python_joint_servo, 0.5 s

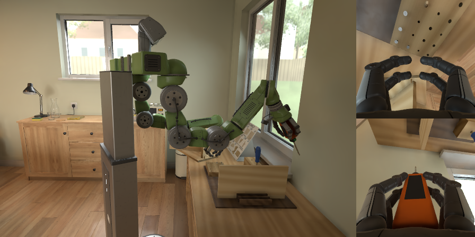R joints 25 9 64 70 57 -140 -39, 588 -420 1102, 53 -19 -83, 34 94 1, 29, tips 18 -22 145, 18 23 144, -18 26 146, -18 -25 146. L joints -16 5 62 29 37 -121 52, 554 79 818, -1 8 -100, -100 9 1, 15, tips 18 16 131, 18 -15 131, -18 -16 131, -18 16 131. Torso joints 685. Base. Camera -334 -966 1362, 49 85 -20, 87 -50 1
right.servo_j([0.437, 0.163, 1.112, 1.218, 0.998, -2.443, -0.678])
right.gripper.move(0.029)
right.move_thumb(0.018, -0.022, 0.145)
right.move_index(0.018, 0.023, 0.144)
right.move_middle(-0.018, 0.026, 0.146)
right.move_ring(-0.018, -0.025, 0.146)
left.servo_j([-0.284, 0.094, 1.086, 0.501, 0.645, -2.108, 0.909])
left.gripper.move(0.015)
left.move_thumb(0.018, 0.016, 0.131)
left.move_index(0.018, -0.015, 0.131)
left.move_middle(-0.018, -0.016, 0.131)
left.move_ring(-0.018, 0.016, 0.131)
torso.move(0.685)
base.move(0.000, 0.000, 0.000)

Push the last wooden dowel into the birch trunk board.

right.servo_j([0.436, 0.163, 1.115, 1.217, 0.999, -2.445, -0.676])
right.gripper.move(0.014)
right.move_thumb(0.018, 0.012, 0.127)
right.move_index(0.020, -0.026, 0.109)
right.move_middle(-0.016, -0.024, 0.117)
right.move_ring(-0.016, 0.025, 0.115)
left.servo_j([-0.420, 0.008, 1.101, 0.582, 0.655, -2.087, 0.663])
left.move_thumb(0.018, 0.016, 0.130)
left.move_ring(-0.018, 0.016, 0.130)
